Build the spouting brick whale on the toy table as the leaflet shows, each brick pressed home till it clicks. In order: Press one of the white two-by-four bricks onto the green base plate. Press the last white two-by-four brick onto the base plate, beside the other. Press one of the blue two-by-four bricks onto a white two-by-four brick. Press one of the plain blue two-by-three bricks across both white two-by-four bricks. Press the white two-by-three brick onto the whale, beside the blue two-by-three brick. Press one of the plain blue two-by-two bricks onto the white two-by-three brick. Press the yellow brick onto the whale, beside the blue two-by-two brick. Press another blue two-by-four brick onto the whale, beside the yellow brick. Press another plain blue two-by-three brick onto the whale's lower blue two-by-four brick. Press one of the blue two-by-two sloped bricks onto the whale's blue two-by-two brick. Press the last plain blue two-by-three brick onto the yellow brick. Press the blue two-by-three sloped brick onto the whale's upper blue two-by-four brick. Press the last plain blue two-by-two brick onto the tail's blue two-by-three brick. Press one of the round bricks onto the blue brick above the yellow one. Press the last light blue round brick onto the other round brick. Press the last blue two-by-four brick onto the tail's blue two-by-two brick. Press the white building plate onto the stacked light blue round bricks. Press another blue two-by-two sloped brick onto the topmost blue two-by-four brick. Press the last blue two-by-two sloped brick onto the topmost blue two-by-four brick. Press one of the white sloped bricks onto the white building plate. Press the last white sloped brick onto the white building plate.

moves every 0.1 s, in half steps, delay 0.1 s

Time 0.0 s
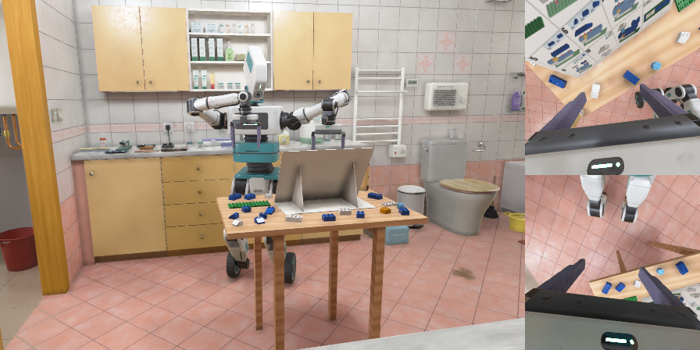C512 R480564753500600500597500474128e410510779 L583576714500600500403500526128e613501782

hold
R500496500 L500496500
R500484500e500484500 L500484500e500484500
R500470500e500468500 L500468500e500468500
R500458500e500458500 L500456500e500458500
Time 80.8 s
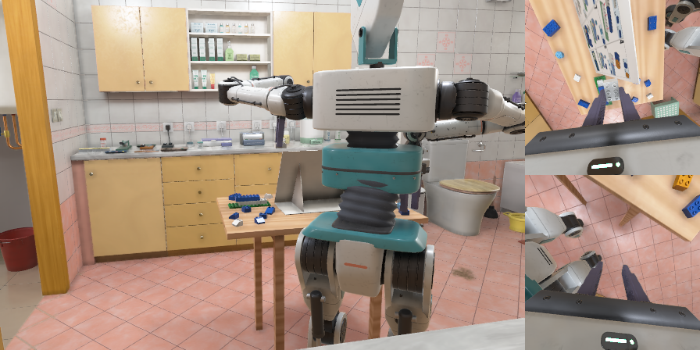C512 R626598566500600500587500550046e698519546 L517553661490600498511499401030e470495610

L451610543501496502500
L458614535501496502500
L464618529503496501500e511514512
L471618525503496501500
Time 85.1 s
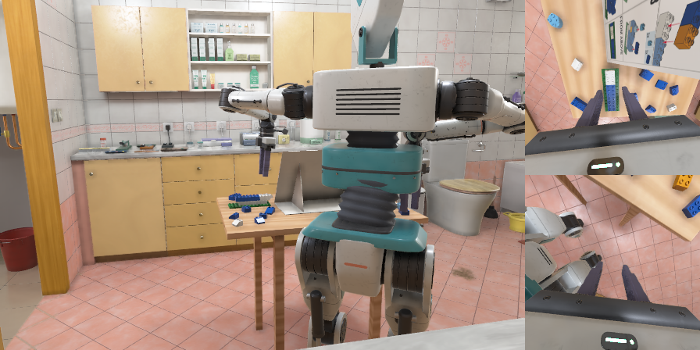C512 R626598566500600500587500550046e698519546 L502583673491600498530501404046e471501611

L525388459499478498500
L533394448499478498500
L539404439499478498500
L552420428499478498500
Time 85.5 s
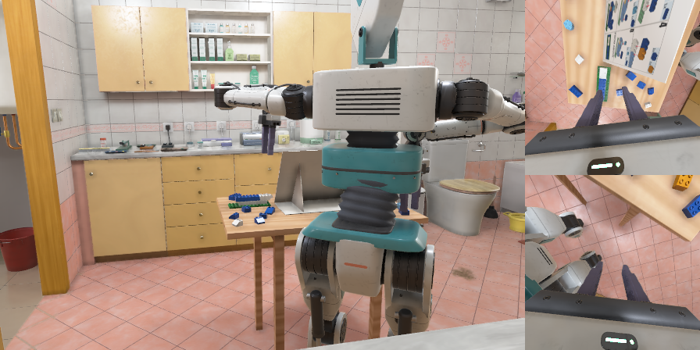C512 R626598566500600500587500550046e698519546 L507558664493600497545501411046e467498606

L565438418499478498500
L575462413499478498500e503486501
L584488412499478498500e509482509
L591514417498478497500e516482516
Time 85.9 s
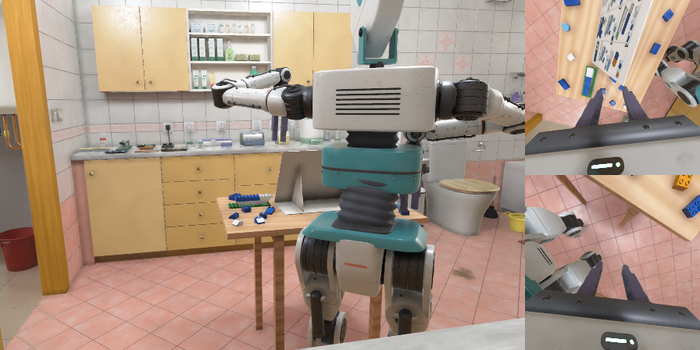C512 R626598566500600500587500550046e698519546 L520544646494600498559502419046e466496605

L593534424496478497500
L594550430498480497500
L594562439498480497500
L593570449498478497500
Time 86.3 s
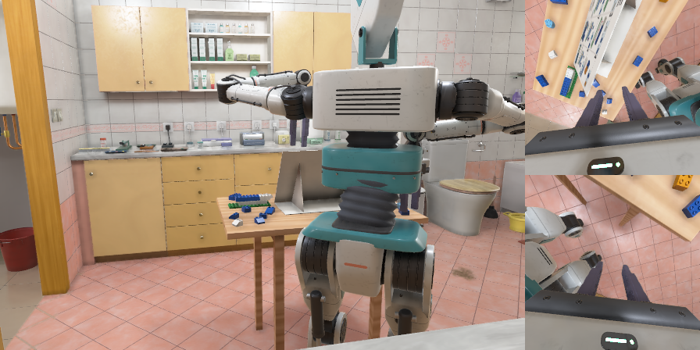C512 R626598566500600500587500550046e698519546 L539550630496600498571502430046e471493610

L595578457500478496500
L592584465501478497500e580492558
L591586470501478497500
L590588477500478496500
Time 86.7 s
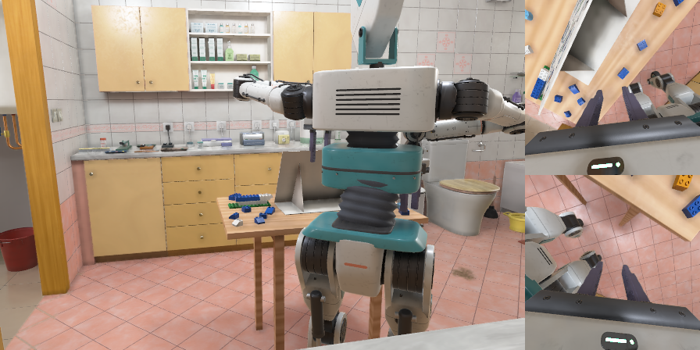C512 R626598566500600500587500550046e698519546 L559566620497600498582502442046e486490622

L590592485500478496500
R500500500 L589594492500478496500
L588594497501478497500e603542530
L585594505503480496500e600546520
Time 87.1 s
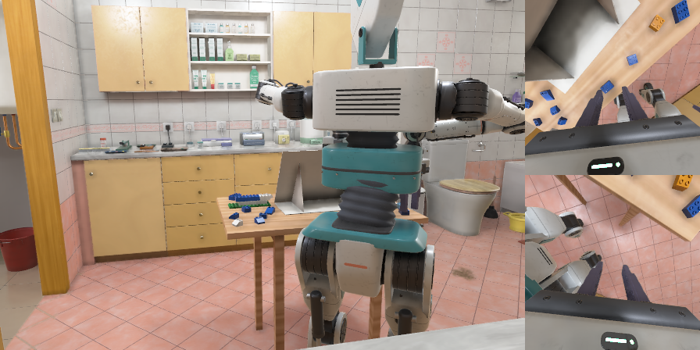C512 R626598566500600500587500550046e698519546 L578585617498600498590501457046e508496632

L582590512503480496500
L570582514503482496500
L556568515503486496500
L536550512501490497500
